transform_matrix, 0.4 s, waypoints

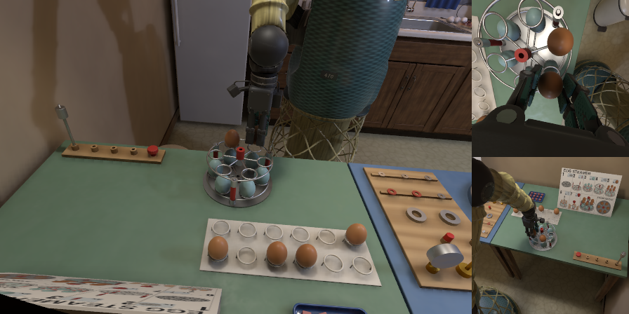R 614 -117 135, 0 0 -100, -98 -18 0, 41. Base. Camera 1211 59 541, -73 -28 -62, -41 91 6
matrix: 0.182 -0.983 -0.005 0.614 -0.983 -0.182 0.001 -0.117 -0.002 0.004 -1.000 0.135; gripper: 0.041
base: 0.000 0.000 0.000

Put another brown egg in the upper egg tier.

matrix: 0.181 -0.983 -0.003 0.614 -0.983 -0.181 0.002 -0.118 -0.002 0.002 -1.000 0.110; gripper: 0.039
